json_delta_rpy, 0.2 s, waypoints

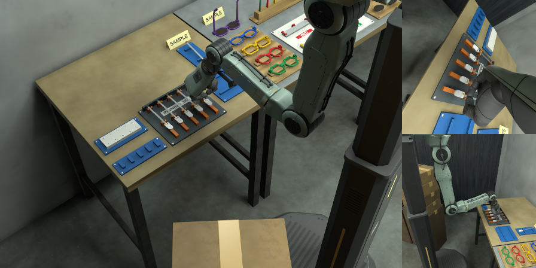R 531 -75 53, 10 -53 -84, 58 72 -38, 0, tips 22 48 128, 25 63 131, 8 53 78, -13 51 69. Base. Camera -288 944 1324, 43 -50 -75, -80 -60 -5

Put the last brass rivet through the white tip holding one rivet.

{"arm": {"position": {"x": 1.3, "y": 0.2, "z": -1.6}, "rotation": {"roll": 3.6, "pitch": 0.0, "yaw": -0.8}, "thumb": {"thumb_x": 1.3, "thumb_y": 3.0, "thumb_z": -1.3}, "index": {"index_x": 0.8, "index_y": -3.6, "index_z": -1.8}, "middle": {"middle_x": 0.0, "middle_y": 0.0, "middle_z": -0.1}, "ring": {"ring_x": 0.0, "ring_y": 0.1, "ring_z": 0.0}}}
